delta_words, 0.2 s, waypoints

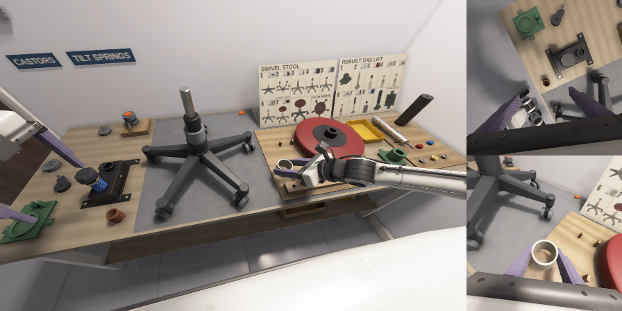R 197 506 364, -48 68 55, 75 0 66, 58. L -411 322 173, 0 100 0, 11 0 99, 128. Base. Head -12 50. Camera 560, 0 77 64, 100 0 0

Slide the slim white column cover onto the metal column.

R left 9 up 52 tipaway 0 close 10 L right 0 B500500500 E501500
